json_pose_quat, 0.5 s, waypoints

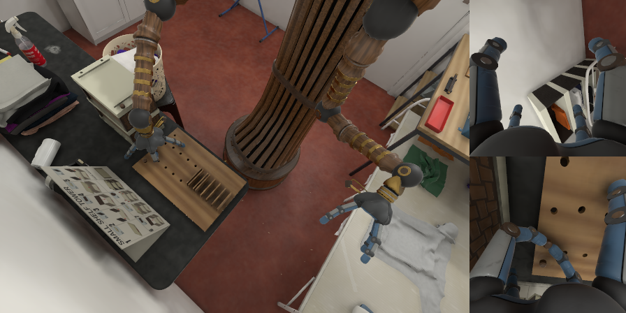R 741 -117 763, 0 0 -100, 35 94 0, 13, tips 0 -17 162, 135 0 166, 0 16 162, -133 0 169. L 380 664 999, 81 14 -57, -40 -59 -70, 195, tips 0 110 179, 110 0 179, 0 -110 179, -110 0 179. Base. Camera 823 462 1803, -34 -29 -90, -80 60 10
{"right": {"position": [0.741, -0.117, 0.763], "rotation": [0.000, -0.179, -0.984, 0.000], "gripper": 0.013, "thumb": [0.000, -0.017, 0.162], "index": [0.135, 0.000, 0.166], "middle": [0.000, 0.016, 0.162], "ring": [-0.133, 0.000, 0.169]}, "left": {"position": [0.380, 0.664, 0.999], "rotation": [0.263, -0.806, 0.370, -0.380], "gripper": 0.195, "thumb": [0.000, 0.110, 0.179], "index": [0.110, 0.000, 0.179], "middle": [0.000, -0.110, 0.179], "ring": [-0.110, 0.000, 0.179]}, "base": [0.000, 0.000, 0.000]}

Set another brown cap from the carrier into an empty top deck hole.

{"right": {"position": [0.739, -0.107, 0.824], "rotation": [-0.001, -0.182, -0.983, -0.001], "gripper": 0.000, "thumb": [0.000, -0.013, 0.160], "index": [0.120, 0.000, 0.175], "middle": [0.000, 0.011, 0.159], "ring": [-0.126, 0.000, 0.173]}, "left": {"position": [0.380, 0.664, 1.000]}, "base": [0.000, 0.000, -0.001]}
